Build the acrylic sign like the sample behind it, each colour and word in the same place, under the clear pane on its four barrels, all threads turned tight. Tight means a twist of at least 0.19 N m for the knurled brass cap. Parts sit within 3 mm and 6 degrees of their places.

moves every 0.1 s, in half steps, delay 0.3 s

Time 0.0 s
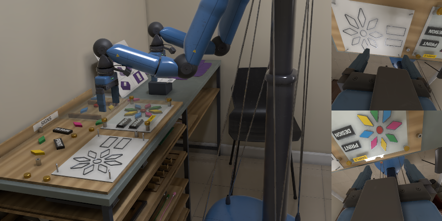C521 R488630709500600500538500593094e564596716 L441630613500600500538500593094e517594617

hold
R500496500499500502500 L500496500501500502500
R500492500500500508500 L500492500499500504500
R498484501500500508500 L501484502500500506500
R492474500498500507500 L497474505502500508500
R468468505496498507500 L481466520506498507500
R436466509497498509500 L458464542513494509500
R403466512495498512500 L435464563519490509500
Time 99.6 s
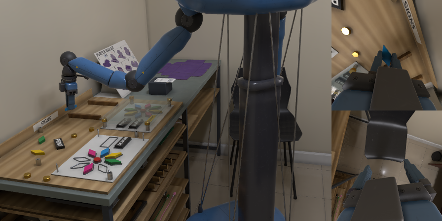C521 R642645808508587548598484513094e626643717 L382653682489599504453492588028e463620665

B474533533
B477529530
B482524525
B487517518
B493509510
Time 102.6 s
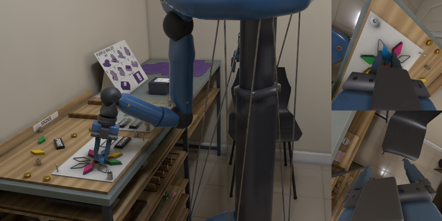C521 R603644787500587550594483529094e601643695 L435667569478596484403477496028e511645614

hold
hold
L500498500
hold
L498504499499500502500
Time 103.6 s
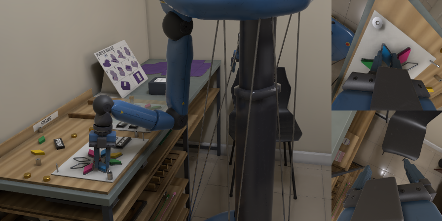C521 R603644787500587550594483529094e601643695 L435673568489599490401488493028e506645611

hold
L500500500
hold
hold
hold
L499500498500500500510
L499500498500500500508
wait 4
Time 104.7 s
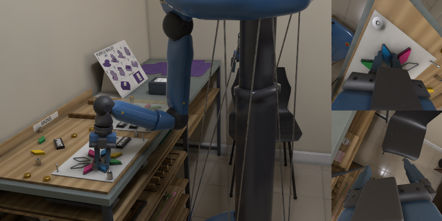C521 R603644787500587550594483529094e601643695 L435673568488599490401488493028e506645612

L500496500
L500488500499500502500
L498476501497502505500
L494466502497502505500
L477466507496504501500
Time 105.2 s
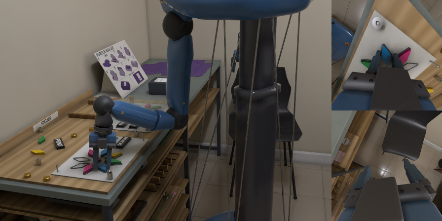C521 R603644787500587550594483529094e601643695 L435673568488599490401488493036e506645611

L444480515496510499500
L411494523496514495497
L388500529498518492500
L378500532497520490500
L374500534495522491500
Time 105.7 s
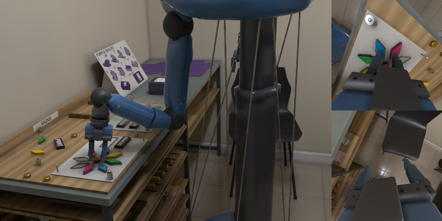C521 R603644787500587550594483529094e601643695 L429666570485598487401485498036e501644609

L372498534495522491500
L374498532496522493500
L380498530496520495500
L393502528497518497500
L419504522497514497500
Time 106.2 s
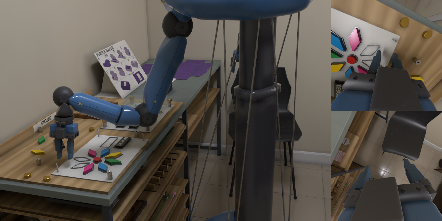C521 R603644787500587550594483529094e601643695 L396666578493599485402495517033e473636605

L453504512498508499500
L480502504500504500500
L496500499501502502500
hold
hold
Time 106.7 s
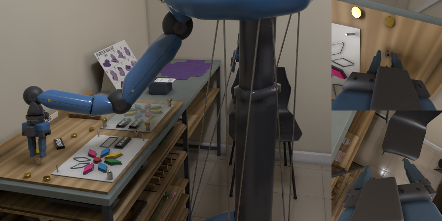C521 R602644787500587550594483529094e601643695 L371667584495598483405501531033e452622606

hold
L500514500
L500526500
L500528500
L500522500
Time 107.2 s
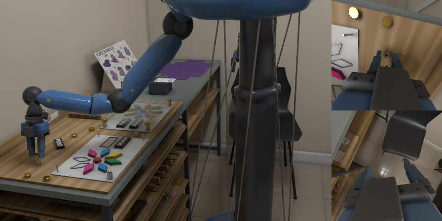C521 R603644787500587550594483529094e601643695 L371667584495598483405500532033e452622606

L502516499
L500508500500500500480
hold
L500500500
hold
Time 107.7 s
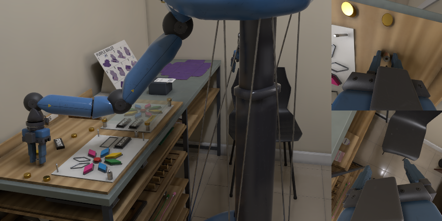C521 R603644787500587550594483529094e601643695 L371673584495598483405500532033e453623606

hold
hold
L500498500500500500493
L500488500500500500504
L501472498
L505446494
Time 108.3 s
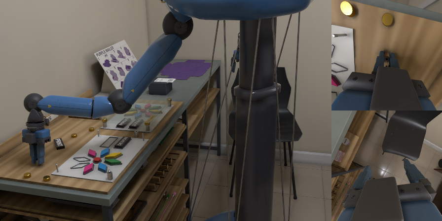C521 R603644787500587550594483529094e601643695 L371674584495598483405500532018e453622606

L514424490
L539432470
L564454449
L580480434
L586500430
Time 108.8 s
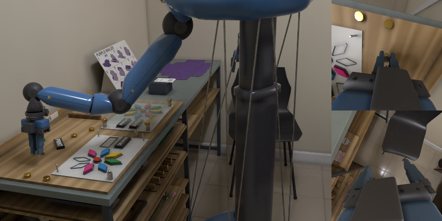C521 R603644787500587550594483529094e601643695 L373661583494598483405499532018e452622605

L567518446
L542528466
L520526484
L505516496
L500508500
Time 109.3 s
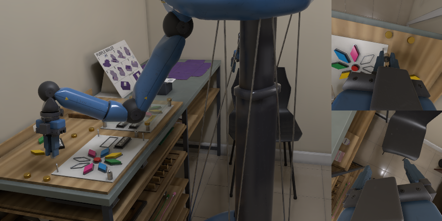C521 R603644787500587550594483529094e601643695 L392659567494598484405500532018e465631600

hold
hold
hold
L500504500
L500510500498500501500
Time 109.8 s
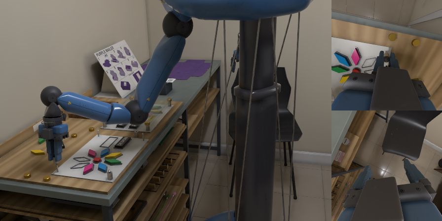C521 R603644787500587550594483529094e601643695 L394662566495598483405500532018e468632600

L500512500
L500512500
hold
hold
hold
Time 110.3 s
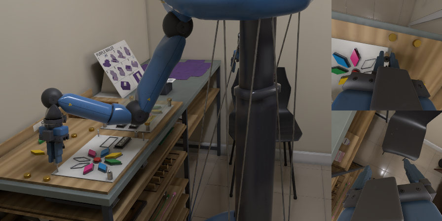C521 R603644787500587550594483529094e601643695 L394664566494598483405500531018e469633600

L500512500
L500522500
L500528500
L500528500
L500520500
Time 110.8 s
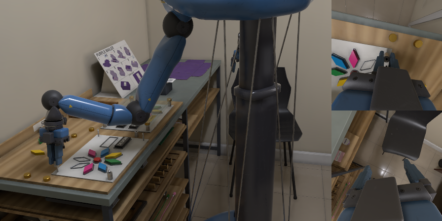C521 R603644787500587550594483529094e601643695 L394667566495598483405500531018e469633600

L500512500500500500510
L500504500500500500508
hold
L500500500
L500498500
